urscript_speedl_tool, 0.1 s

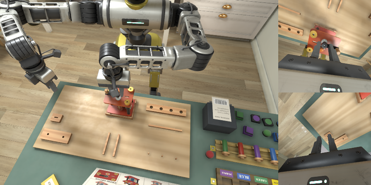R -357 557 380, 0 100 0, 83 0 -55, 22. L -90 568 357, -1 100 0, -100 -1 7, 27. Base. Camera 742, 0 84 54, 100 0 0

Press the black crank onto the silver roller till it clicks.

speedl(in_tool([0.000, 0.000, 0.000, 0.00, 0.00, 0.00]), a=5) # right
rq_move(204) # right
speedl(in_tool([-0.001, -0.016, -0.076, 0.00, 0.00, 0.00]), a=5) # left
rq_move(179) # left
set_base([0.000, 0.000, 0.00])
